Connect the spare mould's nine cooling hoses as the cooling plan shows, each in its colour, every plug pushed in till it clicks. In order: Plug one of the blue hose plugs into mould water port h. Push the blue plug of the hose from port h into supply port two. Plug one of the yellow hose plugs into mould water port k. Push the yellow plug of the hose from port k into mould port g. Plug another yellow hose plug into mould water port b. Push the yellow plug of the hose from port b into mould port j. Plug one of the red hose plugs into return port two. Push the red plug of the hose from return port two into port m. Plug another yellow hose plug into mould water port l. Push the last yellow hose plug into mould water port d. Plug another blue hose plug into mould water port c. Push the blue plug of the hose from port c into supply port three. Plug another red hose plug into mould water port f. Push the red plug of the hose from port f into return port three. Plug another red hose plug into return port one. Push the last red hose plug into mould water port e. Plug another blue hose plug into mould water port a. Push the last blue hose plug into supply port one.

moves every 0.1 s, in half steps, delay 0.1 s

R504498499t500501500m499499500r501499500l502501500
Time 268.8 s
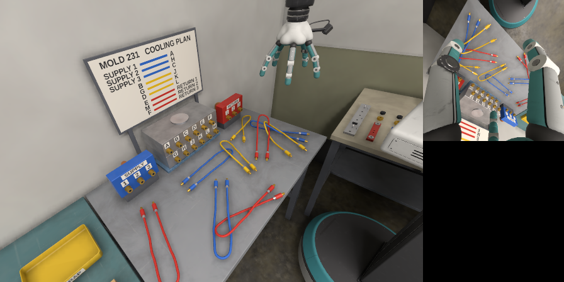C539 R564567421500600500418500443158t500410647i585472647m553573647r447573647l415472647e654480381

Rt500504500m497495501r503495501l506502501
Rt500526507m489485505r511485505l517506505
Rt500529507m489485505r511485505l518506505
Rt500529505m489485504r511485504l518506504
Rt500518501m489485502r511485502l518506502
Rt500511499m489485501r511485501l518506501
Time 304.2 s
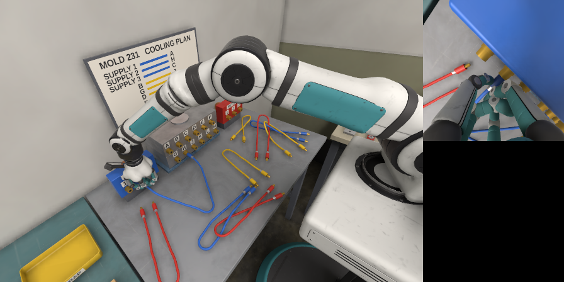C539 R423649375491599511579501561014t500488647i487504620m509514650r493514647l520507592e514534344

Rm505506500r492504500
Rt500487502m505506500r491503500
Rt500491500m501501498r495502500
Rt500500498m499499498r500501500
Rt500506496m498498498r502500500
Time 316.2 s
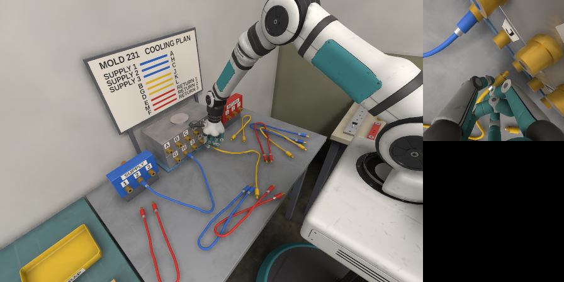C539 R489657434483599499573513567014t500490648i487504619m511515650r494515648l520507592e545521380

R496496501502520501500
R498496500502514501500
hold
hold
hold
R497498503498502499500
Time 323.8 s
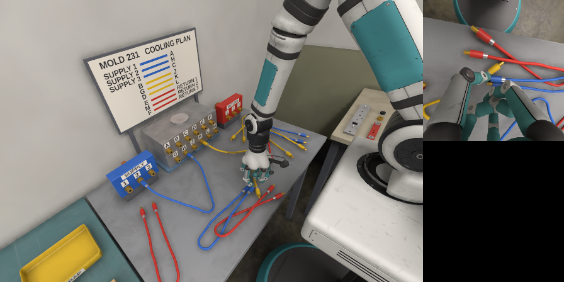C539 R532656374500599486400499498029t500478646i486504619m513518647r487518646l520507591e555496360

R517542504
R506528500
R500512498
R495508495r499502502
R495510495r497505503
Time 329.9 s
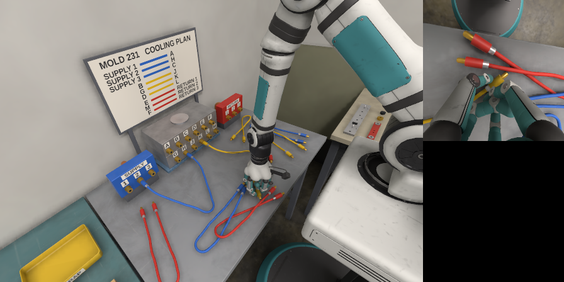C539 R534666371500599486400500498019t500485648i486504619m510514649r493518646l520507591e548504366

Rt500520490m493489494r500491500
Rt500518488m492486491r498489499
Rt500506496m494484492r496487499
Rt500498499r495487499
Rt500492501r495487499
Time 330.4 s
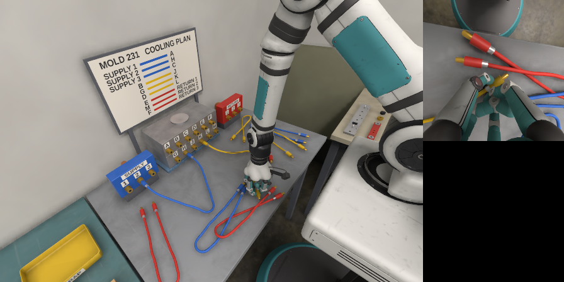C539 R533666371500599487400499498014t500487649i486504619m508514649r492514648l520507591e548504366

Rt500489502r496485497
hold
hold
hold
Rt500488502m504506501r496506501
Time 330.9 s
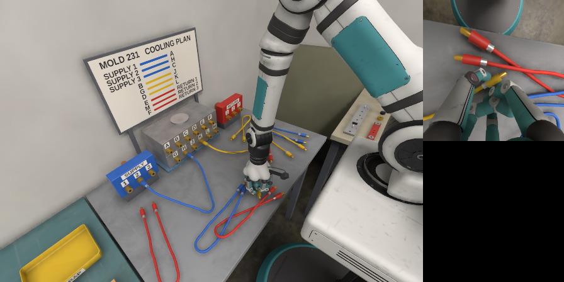C539 R532666371500599487400499498012t500478648i486504619m505506646r490506647l520507591e547504366

Rt500487501
hold
Rt500489502m505506500r496506500
Rt500490502m505506500
Rt500490502m505506500r495506500
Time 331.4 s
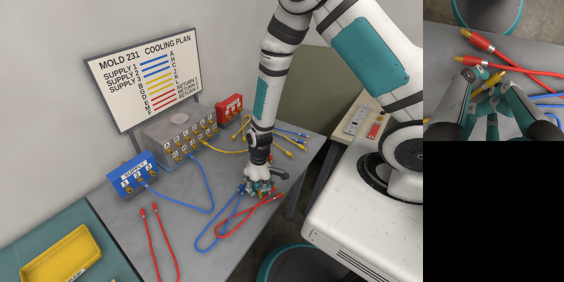C539 R533666371500599487400499498022t500473646i486504619m510513646r489509645l520507591e547504366

Rt500489502m503504499r492508502
hold
hold
Rt500493503r499501503
Rt500491502r503497501
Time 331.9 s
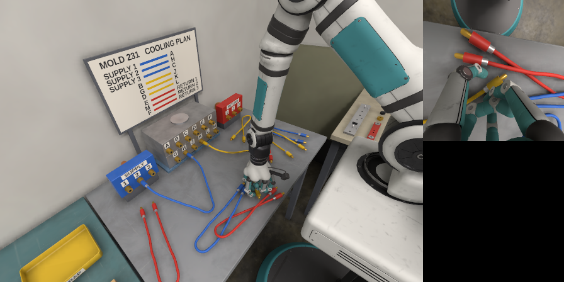C539 R533666371500599486400500498033t500470646i486504619m514518645r485513645l520507591e547505366

Rt500489501r505494500
Rt500490500r505495500
R505502503500496500500t500491500r503499501
R504496507500494500500t500491499r497505504
R502496508500496502500t500493498r491512506
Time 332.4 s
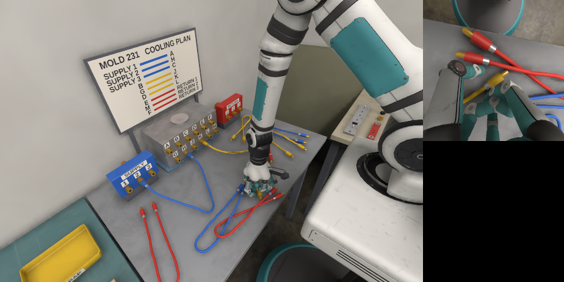C539 R533666372500599487400500496034t500460646i486504619m514518645r491508645l520507591e547505366

Rr491508503
Rr490506502
Rr489505501
Rr488507502
Rr490508504
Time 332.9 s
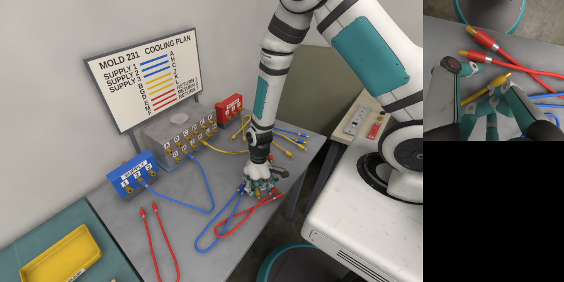C539 R533666372500599487400499495044t500454644i486504619m514518645r483513646l520507591e548504366

R502498500r495507504
Rr501504503
Rr507501502
R502502500r512500500
Rr514500500
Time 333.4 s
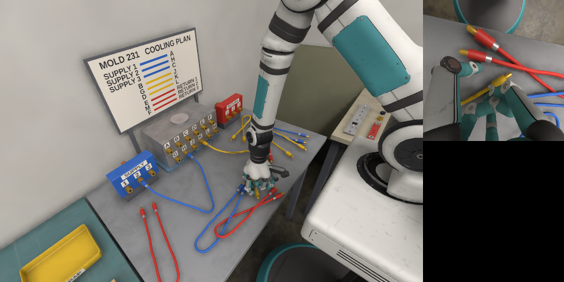C539 R533666373500599487400499495045t500454644i486504619m514518645r483514648l520507591e548504366

Rt500511503m495494500r506505498
Rt500508505r497506499
Rt500508505m495494500r501493498
Rt500509504m495495500r501492500
Rt500509503m494495500r503493500
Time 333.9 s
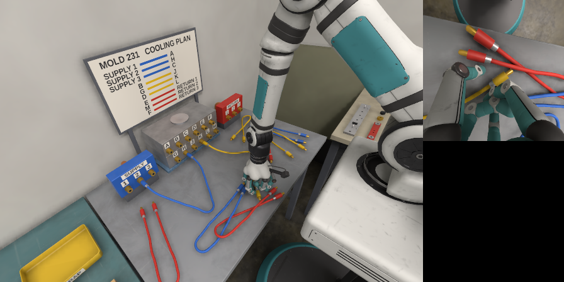C539 R533666372500599487400499495031t500463649i486504619m510513645r491515647l520507591e548504366

Rt500509503m495494499
Rt500509502m499498501
Rt500511501
Rt500514498m501501501
hold
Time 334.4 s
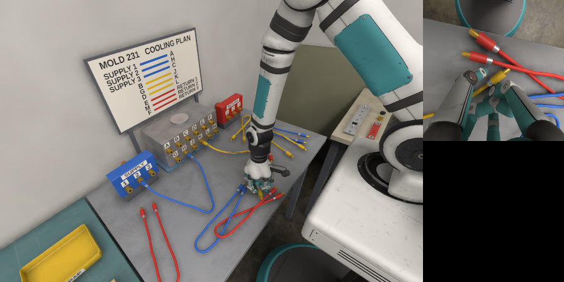C539 R534665372502599487400501495021t500470654i486504619m507509647r492510647l520507591e548503366

hold
hold
Rm500500499
Rt500499500m504506500r496506500
Rt500486501
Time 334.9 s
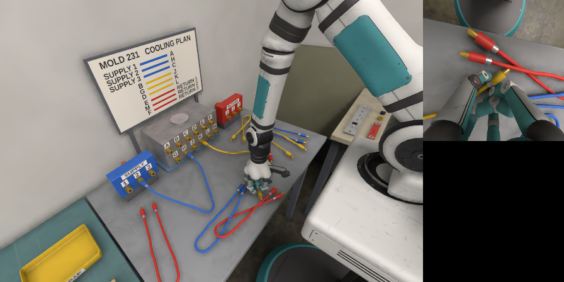C539 R533665372501599487400500495014t500481651i486504619m508510647r492511647l520507591e548504366

Rm504506500r496506500
Rt500486501m504505500r497504500
Rt500486500m502503500
Rt500486500m501501501
Rt500486499r499501500
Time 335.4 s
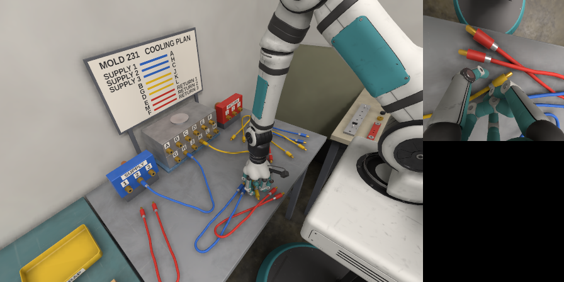C539 R533666372500599487400500495033t500470649i486504619m513518647r488517647l520507591e548504366

Rt500492498
Rt500502498
Rt500509498m500499499
Rt500509499
hold
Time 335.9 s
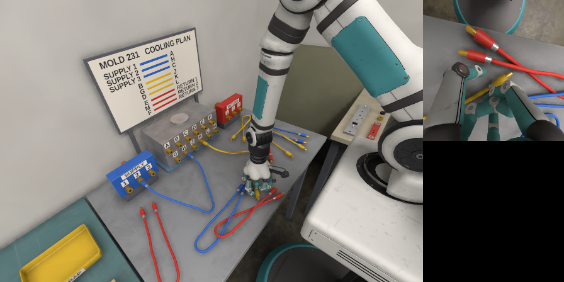C539 R533666372500599487400499495035t500467647i486504619m513517647r487518647l520507591e548504366

hold
Rt500503498m500501500
Rt500508499
Rt500507500
Rt500505501
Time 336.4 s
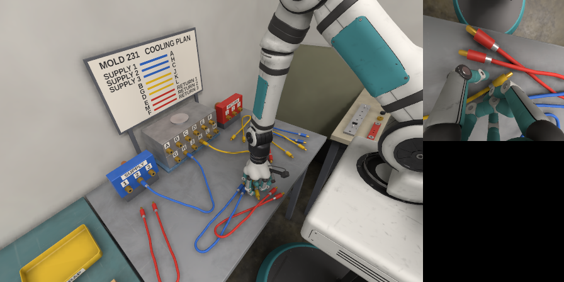C539 R533666372500599487400499495030t500475645i486504619m513518647r487518647l520507591e548504366

hold
hold
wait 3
Rt500510500m496494500r504494500
hold
Rm496494500r505494500
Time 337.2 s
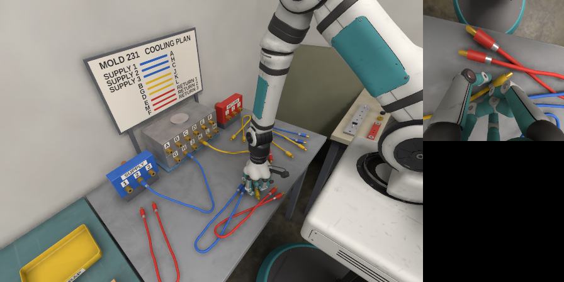C539 R533666372500599487400499495022t500482647i486504619m511516647r488516647l520507591e548504366

Rt500504500m496494499r505494499
Rt500505499m496493499r505494499
Rt500508497m496493499r504494499
Rt500513493m495492497r505492498
Rt500515491m493488494r505490496
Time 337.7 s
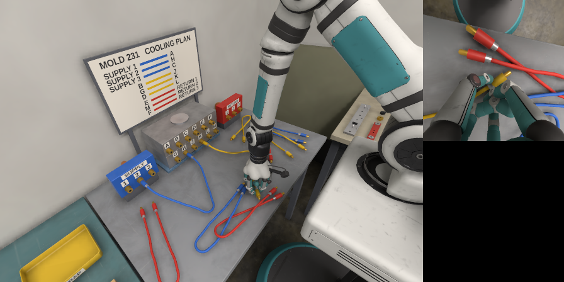C539 R533666373500599487400499495014t500486648i486504619m509514650r492512649l520507591e548504366

Rm492486492r506489493
Rt500513492r503491495
hold
hold
Rt500517491m496494497r505492496
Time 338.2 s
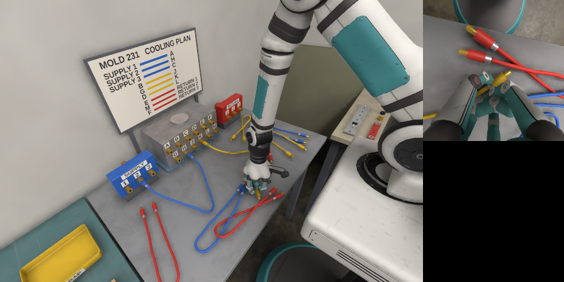C539 R533666373500599487400499495013t500486648i486504619m509513649r493511648l520507591e548504366

Rt500525486m491487491r509487491
Rm491486491
Rm491484490
Rt500522486
Rr508485490
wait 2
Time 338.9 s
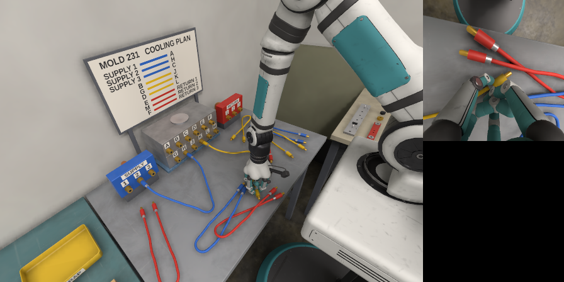C539 R533666372500599487400499495013t500489648i486504619m508515650r493513649l520507591e548504366

hold
R500490502
R499476504
R486460512500506500500
R469450518500512500500
R454456522500530498500
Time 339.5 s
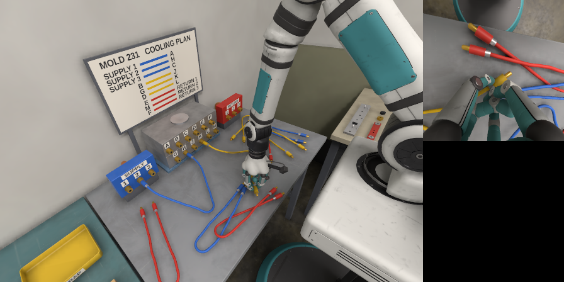C539 R531661374500599487400499496013t500490648i486504619m508515650r493513649l520507591e551500364

R446470522501548498500
R444482522501556498500
R448488521499556496500
R453494518497558497500
R455496517500560498500
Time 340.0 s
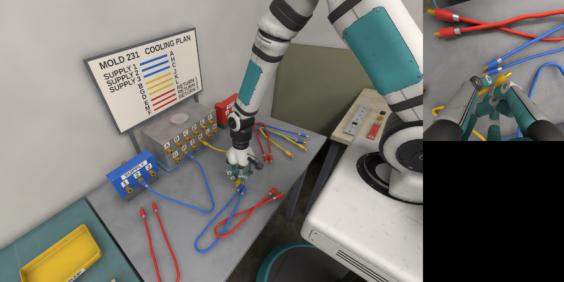C539 R515653380497599488409503542013t500490648i486504619m508516650r493514649l520507591e550498360

R457498517500560498500
R457498517500558498500
R459498516498558499500
R461498516498560499500
R463498515498560499500
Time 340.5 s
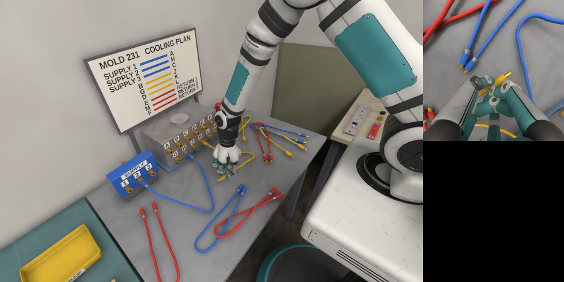C539 R504653384494599489442505581013t500490648i486504619m508516650r493514649l520507591e546502360

R461498516498558499500
R461496516498558499500
R461496516496558499500
R461496516496560501500
R459494518498560500500
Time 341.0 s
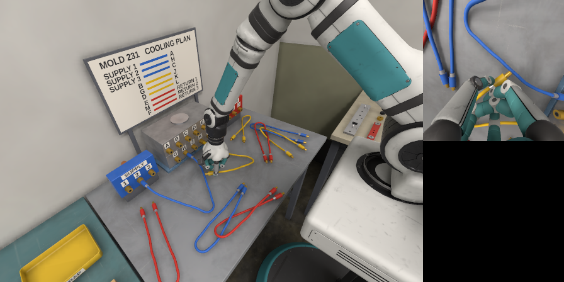C539 R492653389490599491494509599013t500490648i486504619m509516650r493514649l520507591e542505361

R455492517498558500500
R453494518496558501500
R449496519496558501500
R444496522497558503500
R437502528499550502500
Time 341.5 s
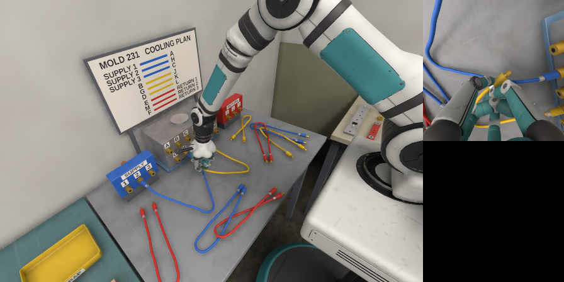C539 R477652394486599495552512585013t500490648i486504619m509515650r494515649l520507591e538509361

R433510535499540502500
R443518537498522500500
R459522533
R480514519500502502500
hold
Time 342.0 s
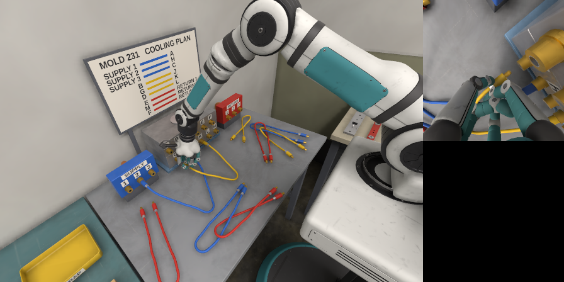C539 R462657403485599497571513569013t500490648i486504619m509515650r494515649l520507591e531520365

hold
R502496500
hold
R495496505500506500500
R488492511497514497500
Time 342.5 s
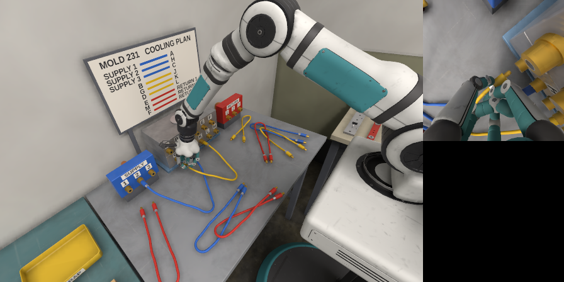C539 R461657404484599498571513569013t500490648i486504619m509515650r494515649l520507591e530521365

R487494514497514497500
R489496513
R492496510
R494498508
hold
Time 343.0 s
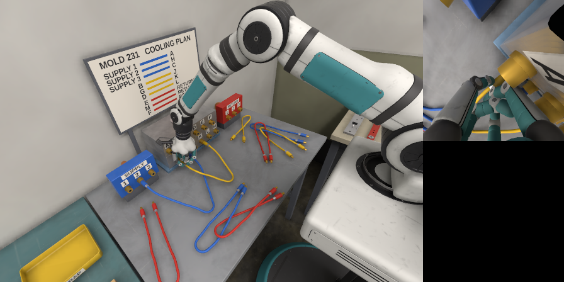C539 R458656406486599497576513563013t500490648i486504619m509515650r494515649l520507591e529524366

R499498504
hold
R499498504
hold
R498498507502500501500
R493498512503500503500
R489496515503500503500
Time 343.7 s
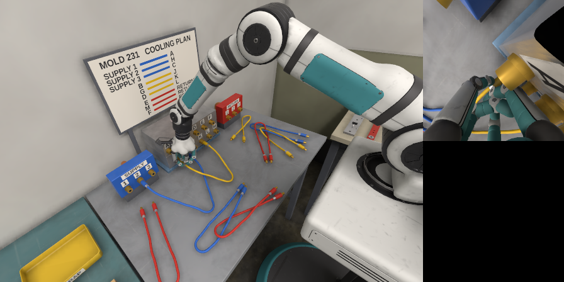C539 R457656407485599498576513564013t500490647i486504619m509515650r494515649l520507591e529525366

R490494517
R486492520
R483492523
R484494520
hold
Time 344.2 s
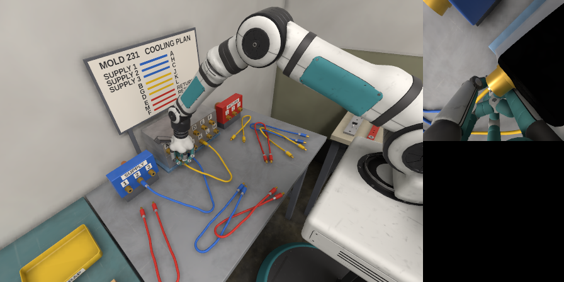C539 R456656409485599498576513564013t500491647i486504619m507516650r493515649l520507591e528527367

Ri497502495
Ri496503492
Ri495503490
Ri494504488
hold
R496496509i493504489
R502496501
R508498498i499500501
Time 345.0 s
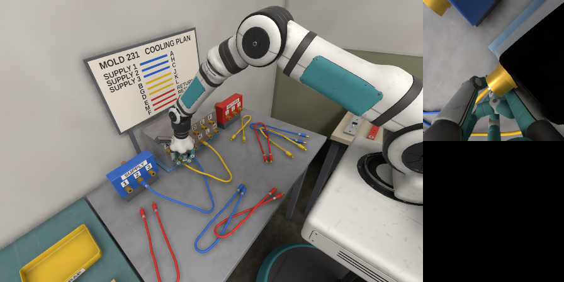C539 R456656409484599499576513564013t500491647i485506615m507516650r493515649l520508590e528527367

R509498494
R509498494r507483490
Rm490483490r506483491
hold
Rm490483489
Rt500514491m496493496r503491496
Rt500489500m501500499r495506500
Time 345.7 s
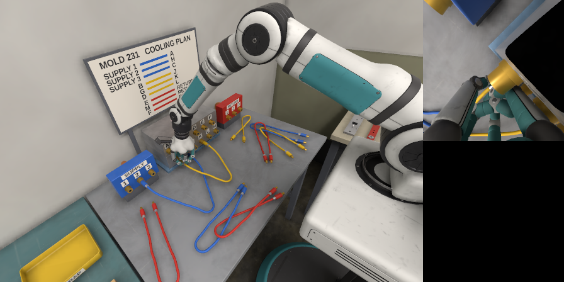C539 R456656409484599499576513564013t500490647i486504619m508515650r494515649l520507591e529525366

Rt500488501m501500499r494505500
Rt500486502r493505500
Rt500486501m499498499
Rt500495499m497497499r501500500
Rt500500499m496496499r503498500
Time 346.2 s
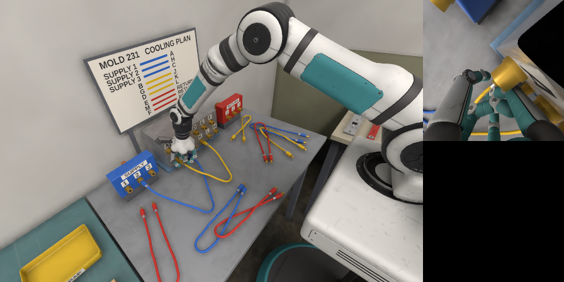C539 R457656408484599499576513564029t500476649i486504619m510517650r488520649l520507591e529525366

Rm495495499
Rt500502500
Rm495495498
Rm496495497
Rm498496497
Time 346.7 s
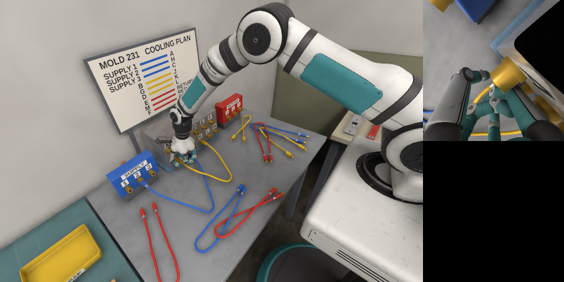C539 R457656408484599499576513564026t500475648i486504619m508516650r491518649l520507591e529525366

Rm500498498
Rm502500499
R514480490m502500498
R531454482m502499499
R558452500500488500500t500501500m501499500
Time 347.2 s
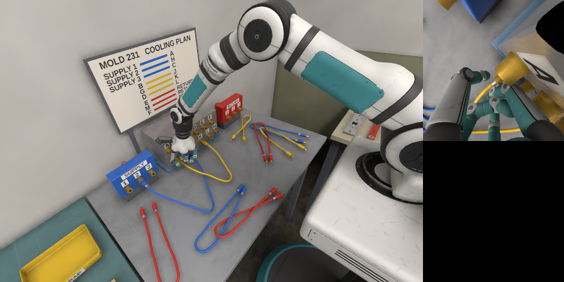C539 R458653407484599499576513564026t500476648i486504619m510515648r491518649l520507591e530523366

R586474530502470500500m501502500r498500499
R595492557504450499500t500501499m502502499r497500499
R586494571504436499500t500501499m502503499r497500499
R578494575506428499500m502502499r498500499
R574494574506424499500
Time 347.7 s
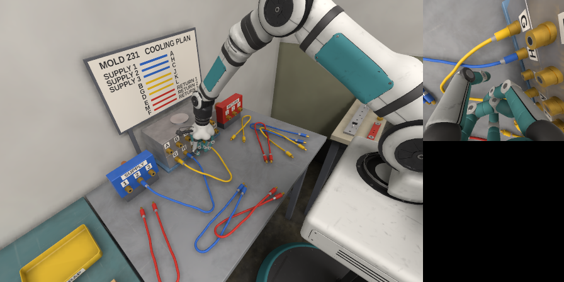C539 R480648419485599496544510589027t500477647i486504619m512517648r488518647l520507591e541514370

R570492573506422499500
R569492571506422500500r499500500
R569494571507420502500
R569494571507420502500
R572494575505424505500
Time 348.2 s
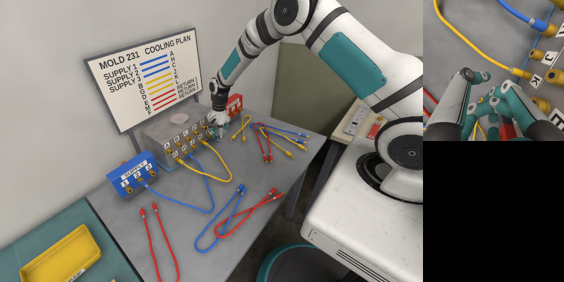C539 R499647439489599492472504596028t500477647i486504619m513518647r487518647l520507591e550516381

R575496578505426505500
R574502583505432503500
R568508584503442503500
R546522569500464502500
R518534547502486501500
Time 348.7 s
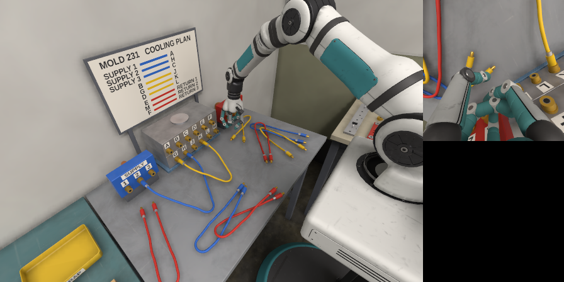C539 R518648461491599489421500562028t500477647i486504619m513518647r487518647l520507591e559524392

R501528522
R500510506502500500500
hold
hold
hold
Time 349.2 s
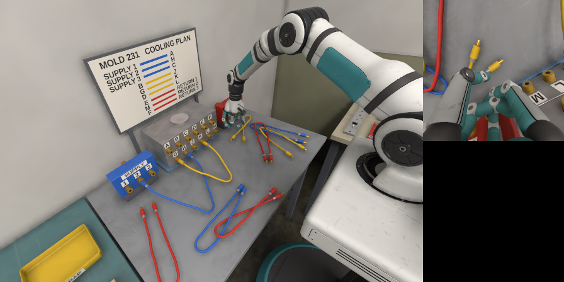C539 R519653466491599489419499559028t500477647i486504619m513518647r487518647l520507591e560532396

hold
hold
R499496496
hold
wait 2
R504518493
